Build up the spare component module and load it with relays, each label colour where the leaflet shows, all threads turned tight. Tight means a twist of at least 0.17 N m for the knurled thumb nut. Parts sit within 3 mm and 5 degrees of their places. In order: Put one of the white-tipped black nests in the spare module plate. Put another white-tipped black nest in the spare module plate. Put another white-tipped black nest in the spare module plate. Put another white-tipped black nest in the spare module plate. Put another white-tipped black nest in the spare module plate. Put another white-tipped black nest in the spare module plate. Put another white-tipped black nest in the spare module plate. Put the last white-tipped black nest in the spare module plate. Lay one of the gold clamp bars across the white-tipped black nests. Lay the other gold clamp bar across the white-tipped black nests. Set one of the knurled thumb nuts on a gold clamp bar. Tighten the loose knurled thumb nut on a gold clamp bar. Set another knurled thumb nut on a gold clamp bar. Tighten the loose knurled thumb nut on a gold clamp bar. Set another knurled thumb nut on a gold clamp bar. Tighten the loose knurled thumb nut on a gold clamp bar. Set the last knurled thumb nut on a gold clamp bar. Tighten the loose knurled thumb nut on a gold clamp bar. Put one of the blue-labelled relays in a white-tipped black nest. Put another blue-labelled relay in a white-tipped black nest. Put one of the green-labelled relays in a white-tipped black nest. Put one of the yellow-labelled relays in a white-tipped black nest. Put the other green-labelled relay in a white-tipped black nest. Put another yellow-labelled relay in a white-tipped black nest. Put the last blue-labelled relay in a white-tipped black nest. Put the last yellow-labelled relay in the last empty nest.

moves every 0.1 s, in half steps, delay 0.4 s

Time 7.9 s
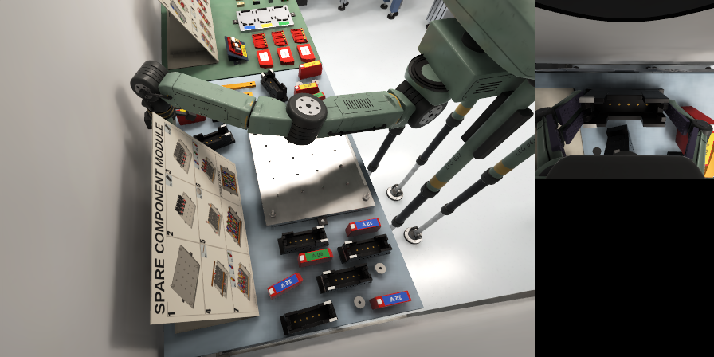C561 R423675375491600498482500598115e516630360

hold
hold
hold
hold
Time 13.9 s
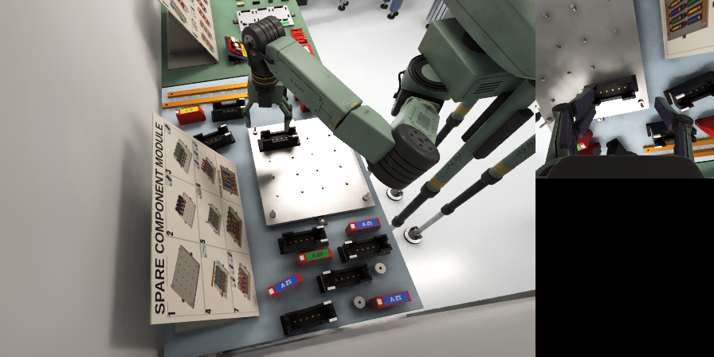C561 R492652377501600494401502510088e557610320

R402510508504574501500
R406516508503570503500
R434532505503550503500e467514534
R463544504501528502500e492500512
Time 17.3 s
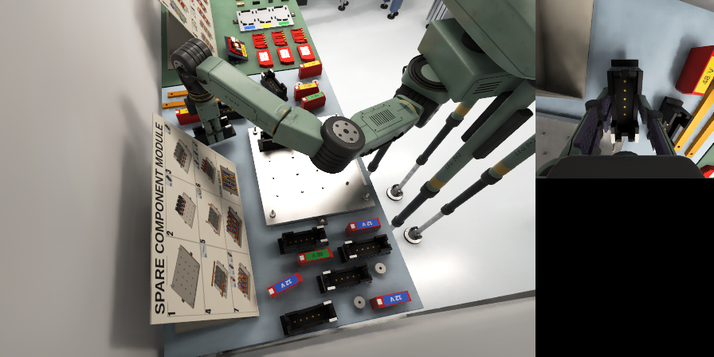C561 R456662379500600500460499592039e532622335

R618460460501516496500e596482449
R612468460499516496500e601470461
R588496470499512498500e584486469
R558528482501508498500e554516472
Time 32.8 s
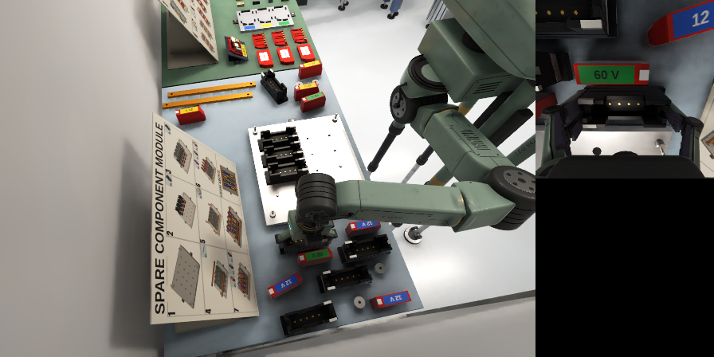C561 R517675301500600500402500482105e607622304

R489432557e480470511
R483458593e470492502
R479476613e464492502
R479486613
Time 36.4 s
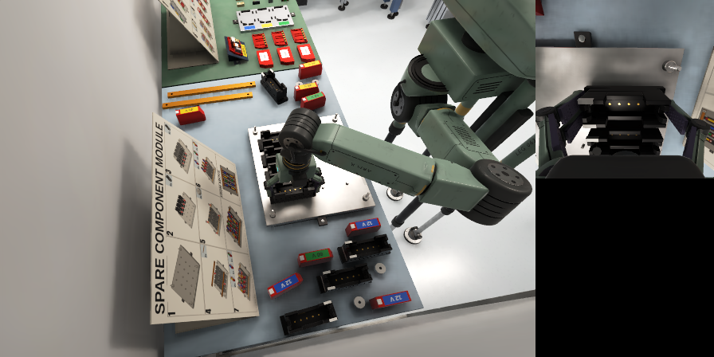C561 R511670334500600500402500482112e596618305

R488486611500490500460e440492512
R488500624500488500460e430490517
R488500624500488500465e420498518
R488502624500490500500e412500524
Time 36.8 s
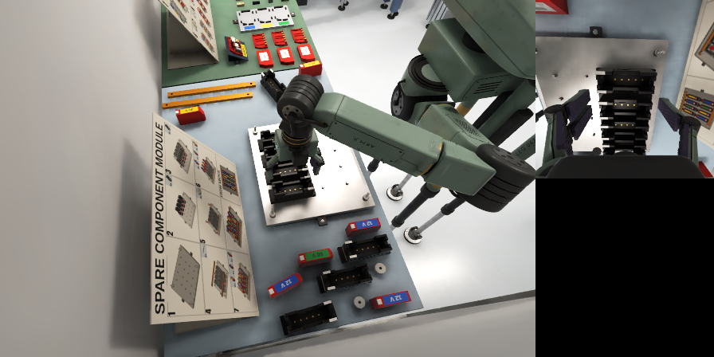C561 R510653342500600500402500479098e594610308

R487504621502490501500e407504531
R486502623502488501500e405502541
R488502626502488501500e399504552
R488502626502488501500e401502560
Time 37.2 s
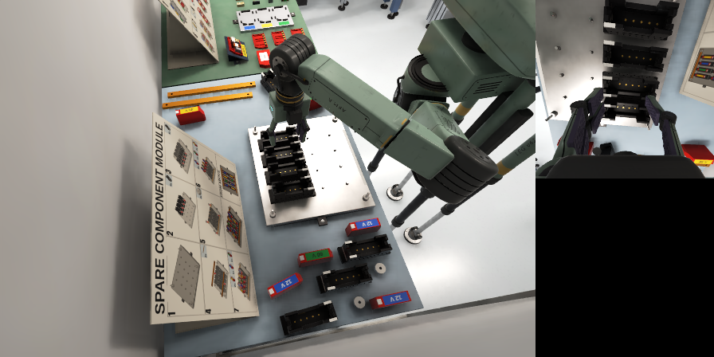C561 R507653369500600499404500471062e578608312

R487500621502488501500e405506568
R486500623502488501500e406506579
R486502623502490501500e410514584
R488506617502490501500e426504589
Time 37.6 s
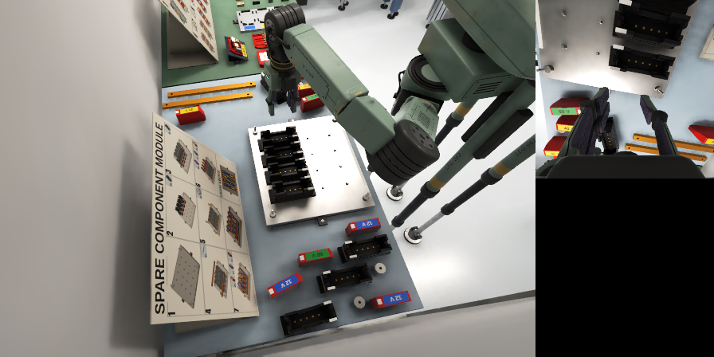C561 R504653396500600499407500463050e557608321

R490512612502490501500
R492530577502492501500
R494542540e473524527
R497530512e484528504
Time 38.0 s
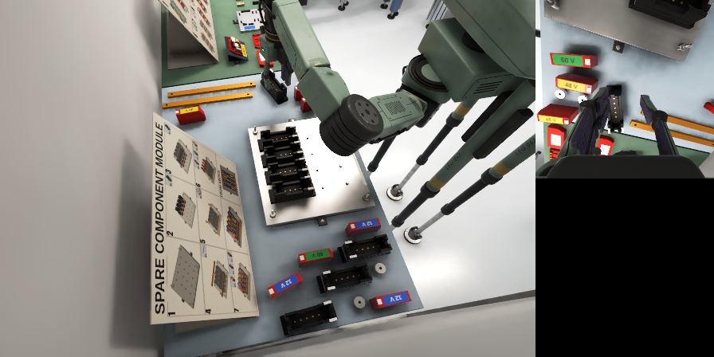C561 R502653423501600500411500455050e536609338

Re494514498
hold
hold
hold
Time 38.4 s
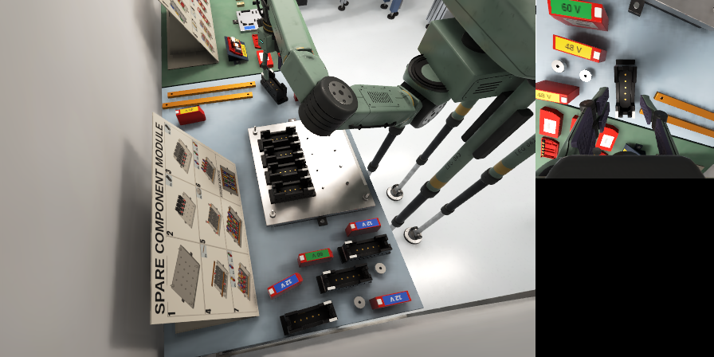C561 R500660437501600500413501451050e526611352

hold
R498516499499500502500
R496534499498500501500
R496546499
R500548500
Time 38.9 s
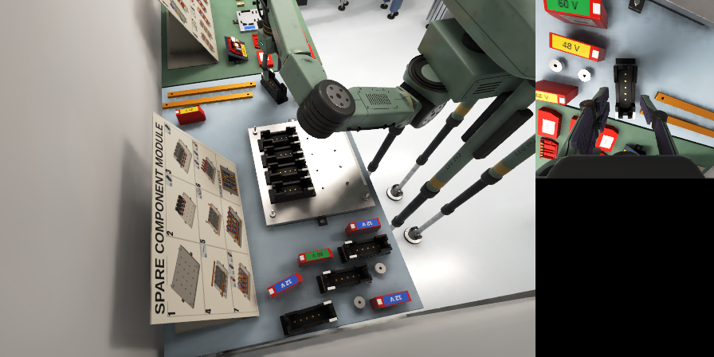C561 R500660437500600501413501451050e526612351

R500542500
R500530500
R500516500
hold
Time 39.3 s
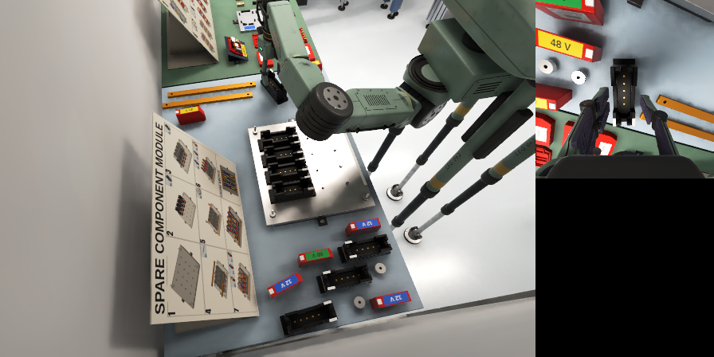C561 R500666437500600499413500451050e525615351

hold
R500498500500500500481
hold
R500500500
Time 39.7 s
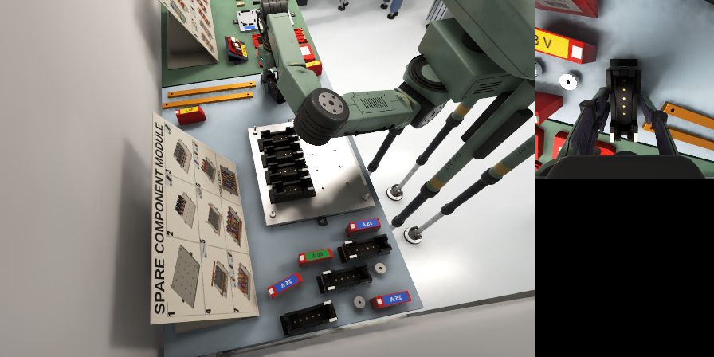C561 R500673437500600499413500451050e524617351

hold
hold
hold
hold
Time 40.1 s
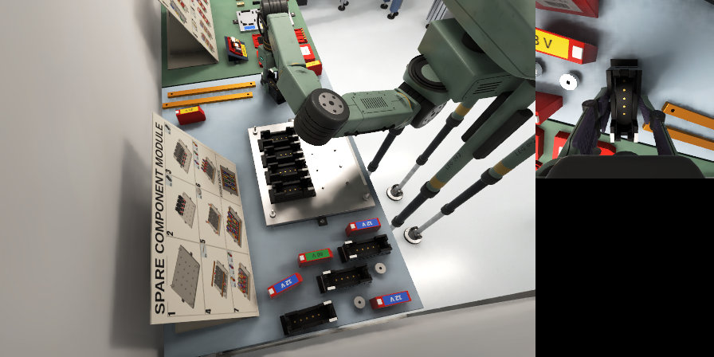C561 R500673437500600499413500451042e524617351

hold
hold
hold
R500468500
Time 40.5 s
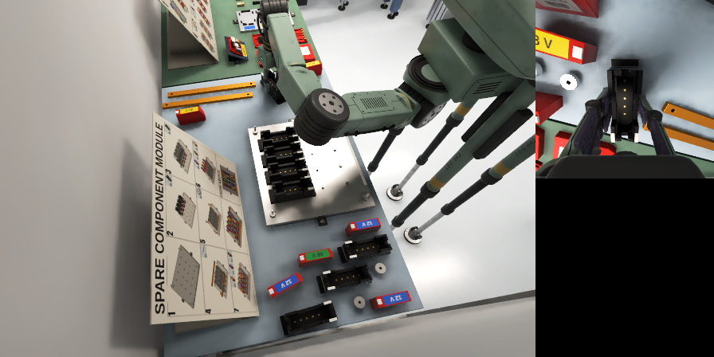C561 R500673437500600500413500451039e524617351

R501434498
R504414493500506500500
R510412480500516500500
R525436451500538500500
R542466423500562500500
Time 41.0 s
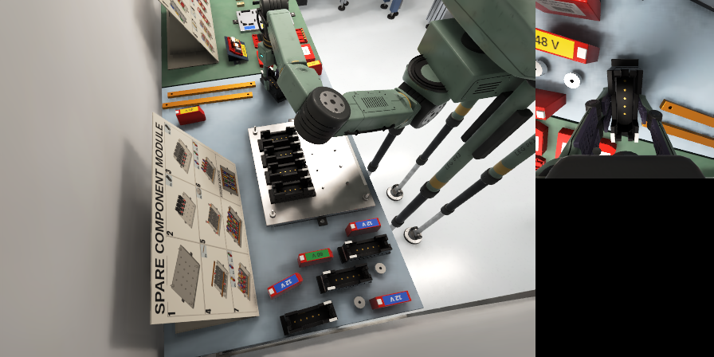C561 R500669437500600500413500451039e524616351

R548486408500572500500
R551492405498574499500e552528417
R551494405497574497500e563516421
R551494407499574498500e575510424
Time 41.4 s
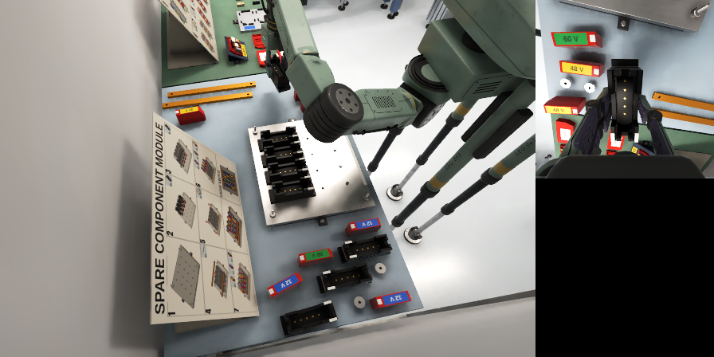C561 R504653430499600500405499470039e529611347

R551496407499576498500e595496424
R551494407498574499500e604496431
R553494405498576499500e613498435
R551494407498576499500e623496445
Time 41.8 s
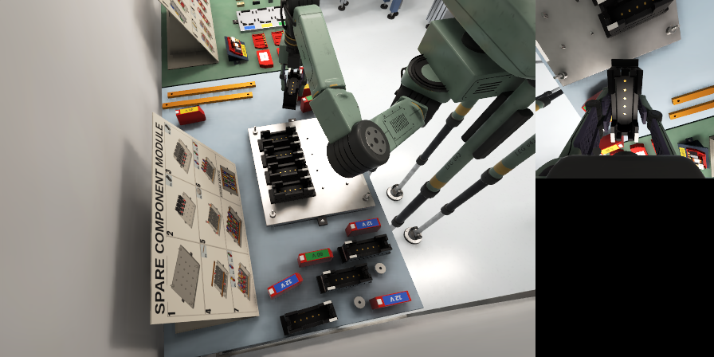C561 R515651409499600500403499526039e540617329

R551494407499576498500e630494455
R549498410499572498500e629500465
R541516426498560499500e612508475
R529536446498542499500e587510486
